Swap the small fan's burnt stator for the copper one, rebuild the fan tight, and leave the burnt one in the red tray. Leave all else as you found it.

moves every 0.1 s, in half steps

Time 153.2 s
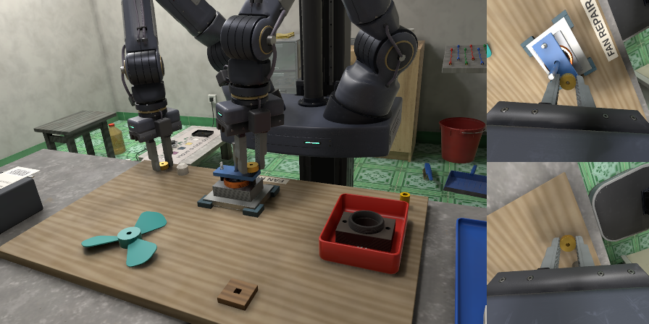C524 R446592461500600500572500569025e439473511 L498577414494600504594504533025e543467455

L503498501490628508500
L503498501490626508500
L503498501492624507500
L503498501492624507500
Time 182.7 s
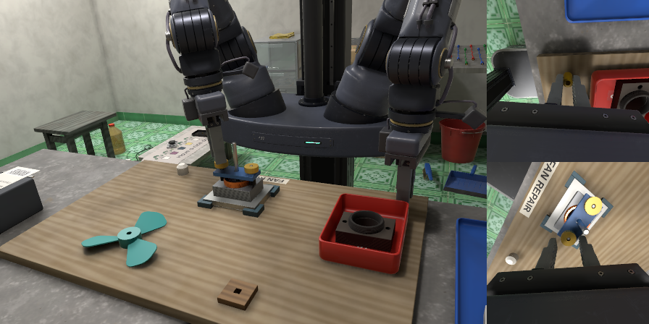C524 R483573422507600496535494407036e469468486 L563589397500600500444500417015e594469435

R496498506491374505500
R497500503491374503500
R499500503493376505500
R501498502491376505500
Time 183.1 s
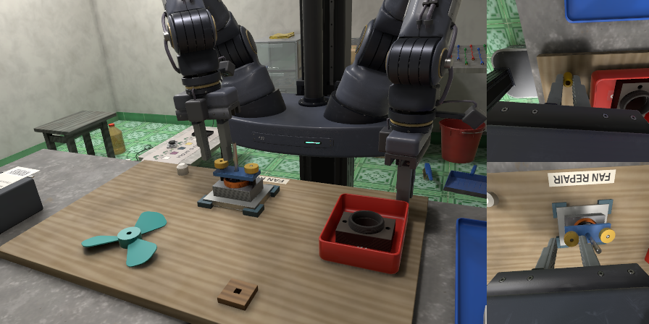C524 R482573422507600497595493469036e461470487 L563589397500600500444500417015e594469435

R503498501491374505500
R503500501491374505500
R506500500491374505500
R510500498491374505500
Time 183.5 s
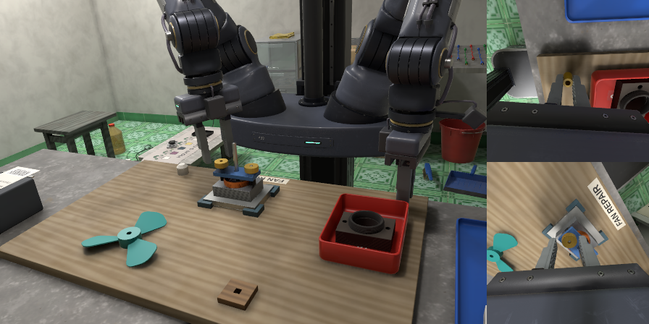C524 R483573421507600496584496554036e455474487 L563589397500600500444500417015e594469435

R508502499491374505500e463530492
R503506501491374505500e461532493
R499512503491372503500
R501514502491372503500
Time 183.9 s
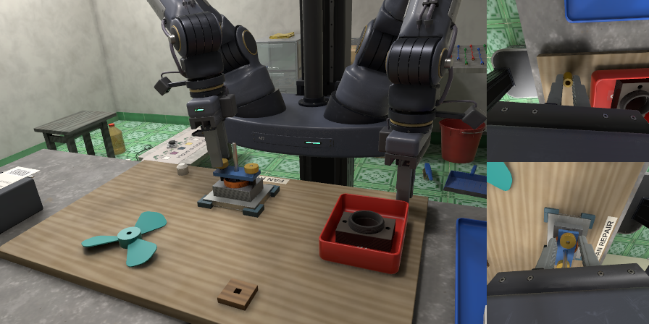C524 R484575421507600496511503599036e447480485 L563589397500600500444500417015e594469435

R501512502491374505500
R501504502491382505477
R499502503495422504500
R499500503498476501500
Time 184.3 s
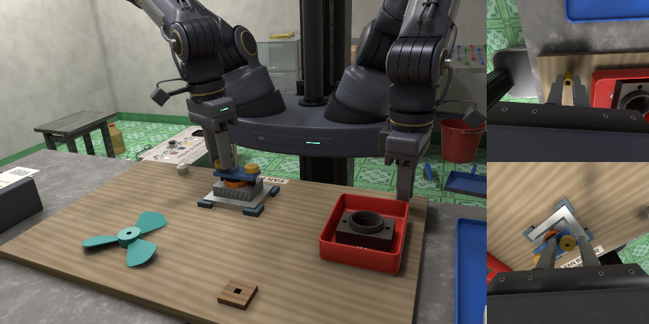C524 R484576421507600497447506585029e442485484 L563589397500600500444500417015e594469435

R501500502501544497500
R501500504507596495500
R501500504509622495500
R501500502509628495500e529478498
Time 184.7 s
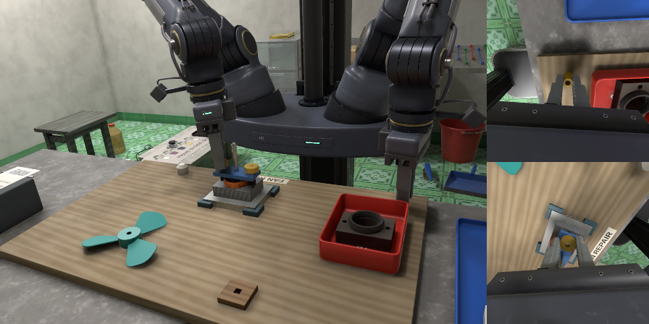C524 R484576421507600496509503600025e446481485 L563589397500600500444500417015e594469435

R501500502509624495500
R501500502511628494500
R501500502511626494500
R501498502511624494500
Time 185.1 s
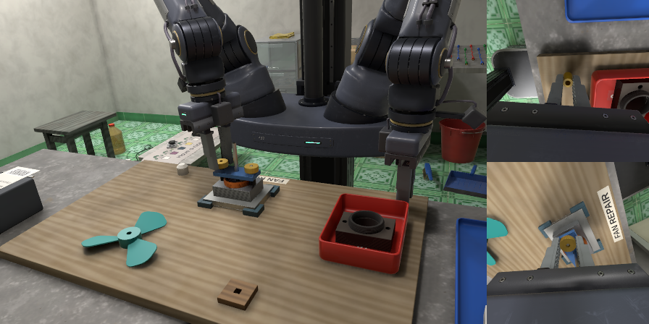C524 R484577421506600496583497555025e453476485 L563589397500600500444500417015e594469435

R501498502511624494500
R500498500510626492500
R500498500508628493500
R500498500508626493500
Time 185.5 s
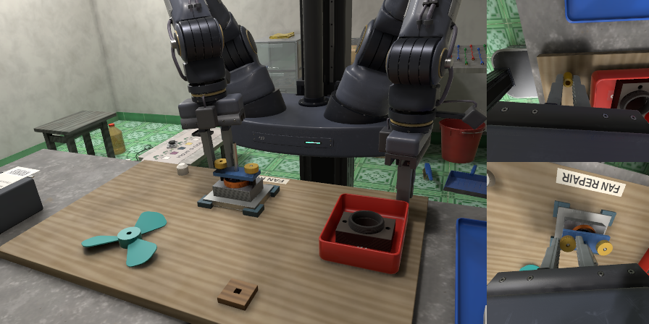C524 R484577421505600497595494471025e461472484 L563589397500600500444500417015e594469435

R500498500505626492500e525488499
R500498500505628492500
R498498501506626494500
R498498501506626494500
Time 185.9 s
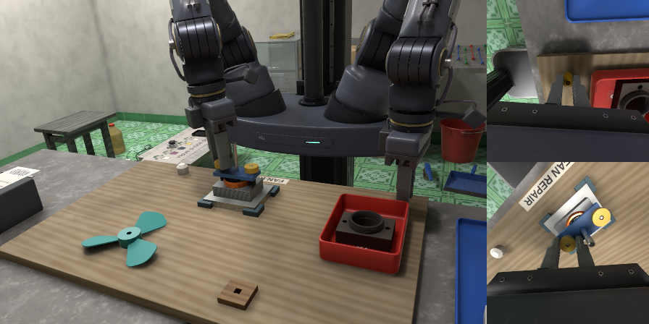C524 R484577421507600497536494407025e468469484 L563589397500600500444500417015e594469434

R498498501507624495500
R498498501509626495500
R499498503509624495500
R499498503509618495511
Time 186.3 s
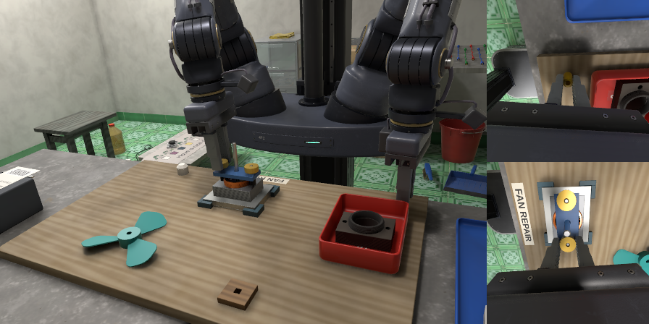C524 R484577421507600496451500413025e477467483 L563589397500600500444500417015e594469434

R499498503506576498500
hold
hold
hold
hold
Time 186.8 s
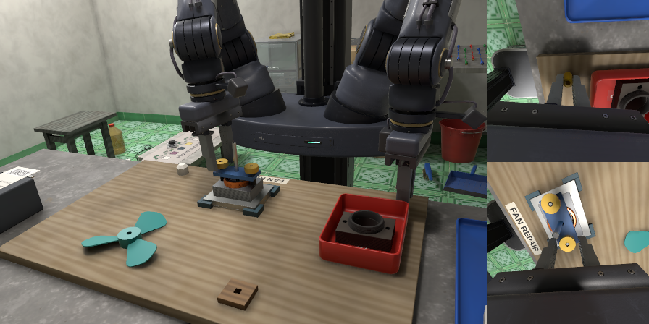C524 R484577421507600496432502426036e480467483 L563589397500600500444500417015e594469434

R501494502496452501500
R499486503493402505500
R495482504491376505500e447504513
R494484506491376505500
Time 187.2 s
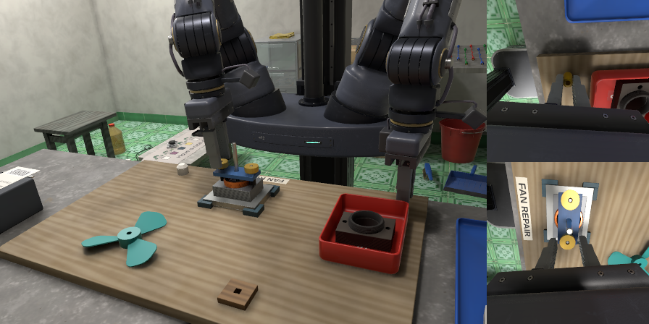C524 R484575421507600496480498402036e475467485 L563589397500600500444500417015e594469434

R492490507491372505500
R494494506491372505500
R495498504493374505500
R497498503491374505500
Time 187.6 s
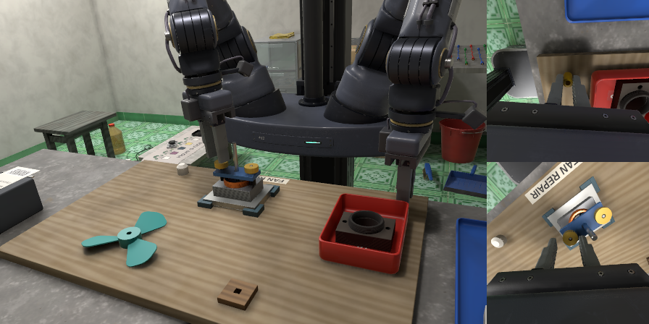C524 R482573422507600496563493423036e465469487 L563589397500600500444500417015e594469435

R499500503491374505500
R501500504491374505500
R503500501491374505500
R504498501491374505500
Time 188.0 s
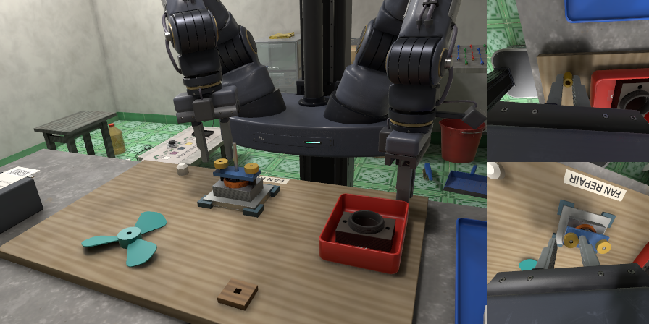C524 R482573422507600496600493501036e458472487 L563589397500600500444500417015e594469435

R506498498491372505500
R508500499491374505500e463528492
R506504500491376505500
R503508501491372505500
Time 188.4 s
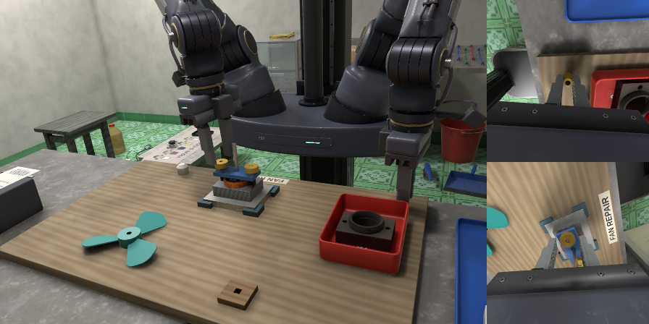C524 R484574421507600496562499579036e451476486 L563589397500600500444500417015e594469435

R501512502491376505500
R501514502491374505500
R501510502491374505500
R499504503493382505477
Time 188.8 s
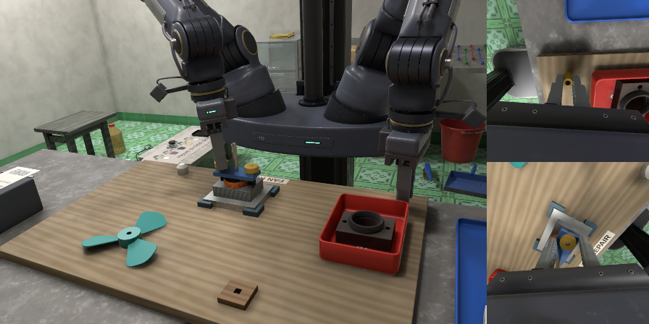C524 R484576421507600496479505598036e445482484 L563589397500600500444500417015e594469435

R499502503494422502500
R501500502498476501500
R501500502504544499500
R501500504507596495500
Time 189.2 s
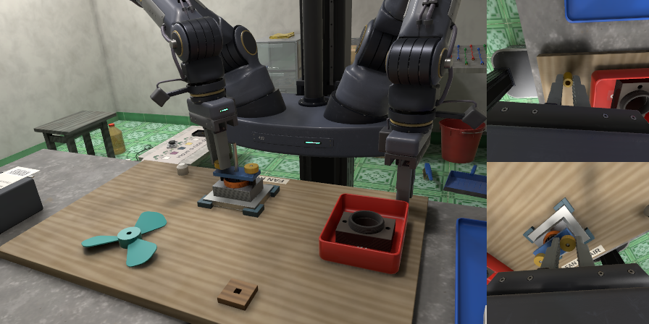C524 R484576421507600497457506590025e444484484 L563589397500600500444500417015e594469435

R501500504507622495500e526478501
R501500502509624495500
R501500502509626495500
R501500502509626495500
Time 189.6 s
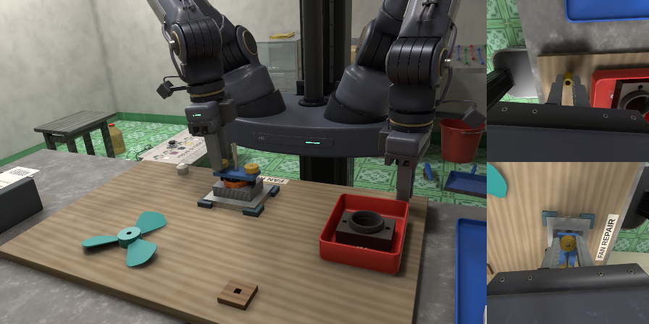C524 R484577421507600496541501591025e449479485 L563589397500600500444500417015e594469435

R501500502509626495500
R501500502511626494500
R501500502511628494500
R500498500510624492500
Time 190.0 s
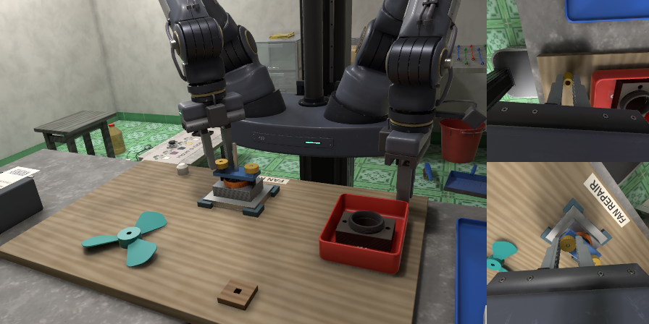C524 R484577421506600496597495524025e458474485 L563589397500600500444500417015e594469435

R500498500508624493500
R500498500508626493500
R500498500507628491500e526490497
R500498500507628491500
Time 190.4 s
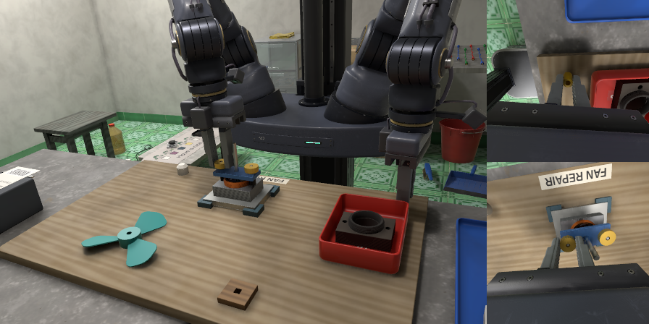C524 R484577421505600497580494441025e465470484 L563589397500600500444500417015e594469435

R498498501505626492500
R498498501506628494500
R498498501507626495500
R498498501509626495500
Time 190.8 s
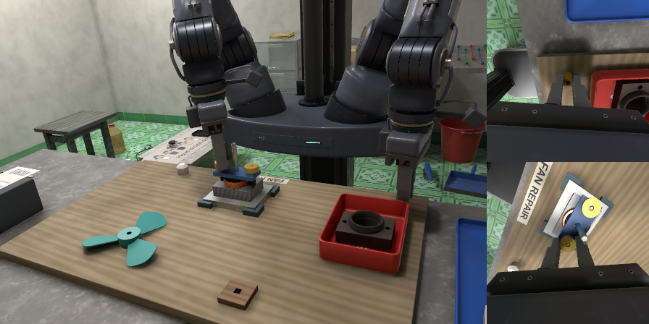C524 R484577421507600497504496400025e473468484 L563589397500600500444500417015e594469435

R498498501509626495500
R499498503507618495511
R499498503506578498500
hold
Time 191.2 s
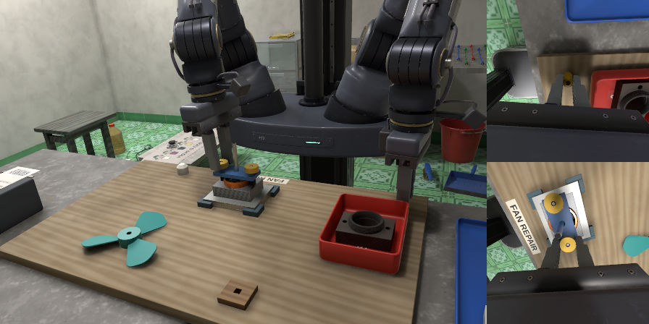C524 R484577421507600495434501425024e481467483 L563589397500600500444500417015e594469435

R499498503502506499500
hold
hold
hold
hold
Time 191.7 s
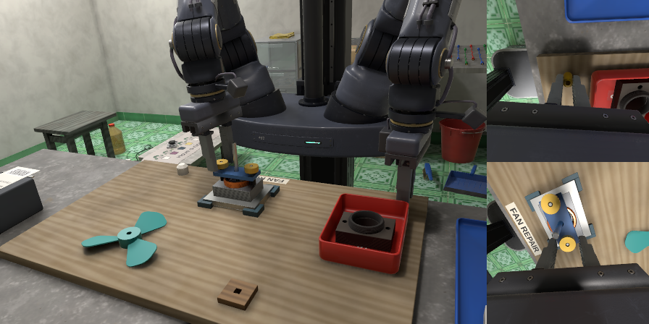C524 R484577421507600496432502427036e481467483 L563589397500600500444500417015e594469435

R499492503496450501500
R499486503493400505500
R495482504491376505500
R494484506491372505500e447506513
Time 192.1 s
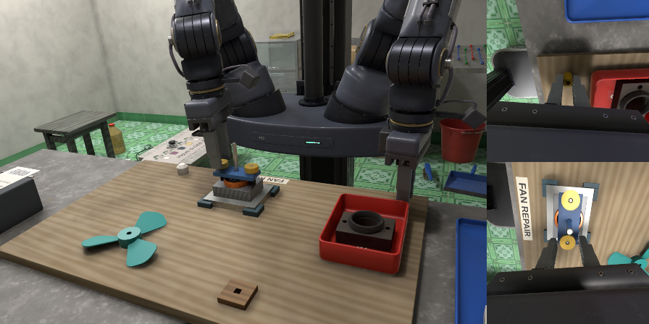C524 R484575421507600496480498402036e476467485 L563589397500600500444500417015e594469435

R492490507491374505500
R492496507491374505500
R495498504491376505500
R499498503491374505500
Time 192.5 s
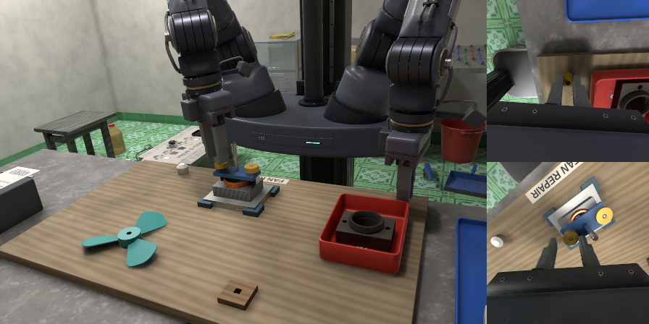C524 R482573422507600496564493424036e466468487 L563589397500600500444500417015e594469435

R501500502491376505500
R501500504493376505500
R501500502493376505500
R503498501491374505500
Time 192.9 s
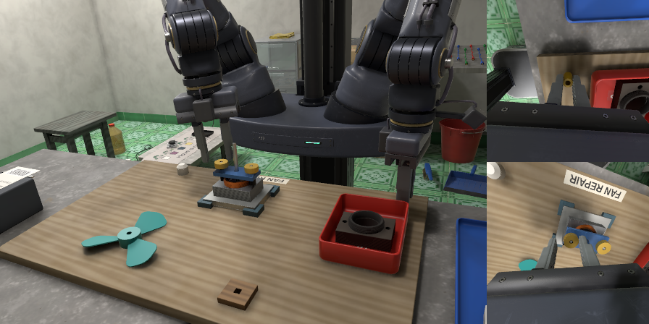C524 R482573422507600497600493501036e459472487 L563589397500600500444500417015e594469435

R506498500491374503500
R510500498491372505500
R508504497491374505500e462528490
R503508501491372505500
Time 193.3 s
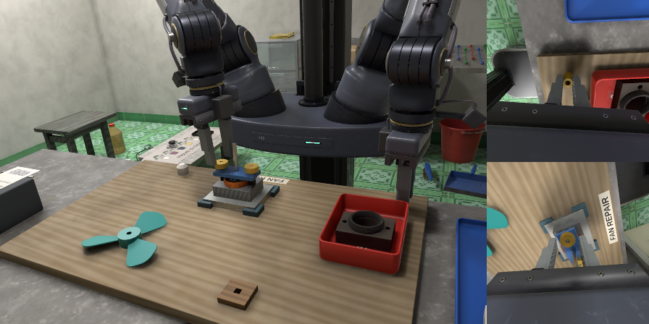C524 R484574421507600496562499578036e452476486 L563589397500600500444500417015e594469435

R499512503491374503500
R499514503491374505500
R501510502491374505500
R501504502491384505477
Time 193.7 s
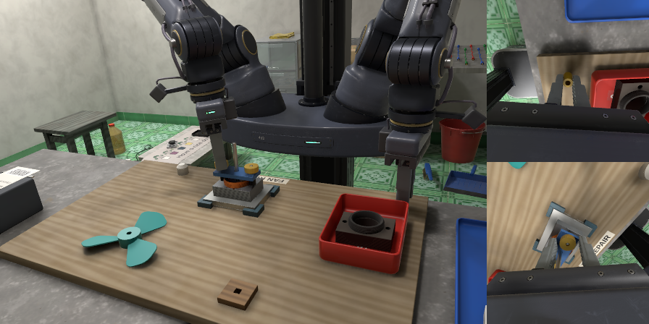C524 R484576421507600497479505598036e445482484 L563589397500600500444500417015e594469435

R501502502494422502500
R501500502498478501500
R501500502504544499500
R501500502505594496500
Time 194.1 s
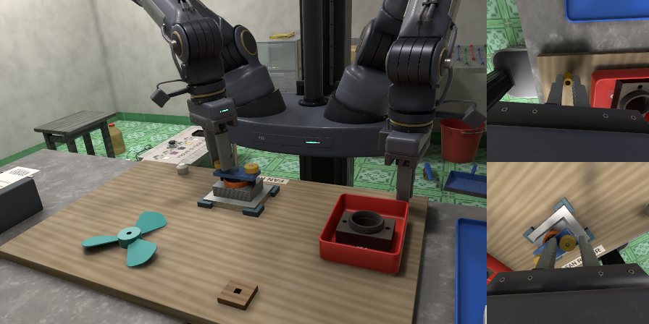C524 R484577421507600497458506590036e444483484 L563589397500600500444500417015e594469435

R501498502507620495500
R499498503509626495500e528478501
R499498503509626495500
R501498502509626495500
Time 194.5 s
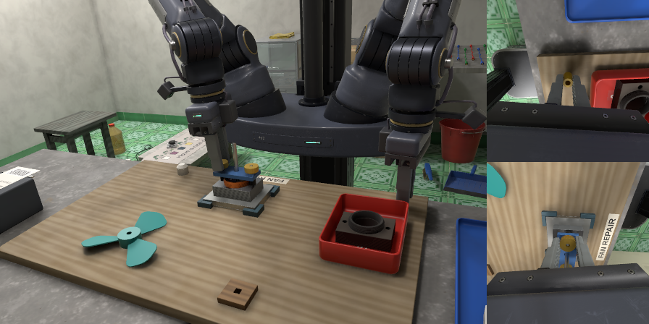C524 R484577421507600496542501591025e450478484 L563589397500600500444500417015e594469435

R501498502509624495500
R501498502511626494500
R501498502510628492500
R501498502510628492500
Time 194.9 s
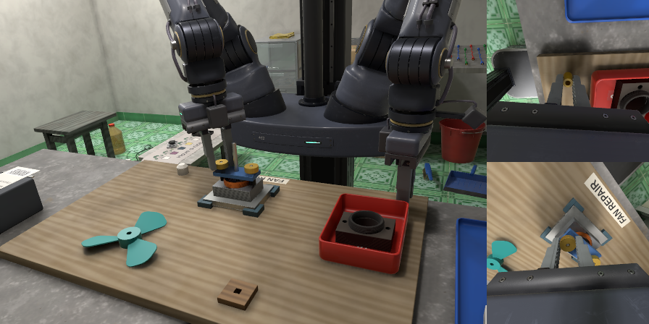C524 R484577421506600496597496525025e458473484 L563589397500600500444500417015e594469435

R501498502510626492500
R501498502507624491500e525490499
R501498502507626491500
R501498502507626491500
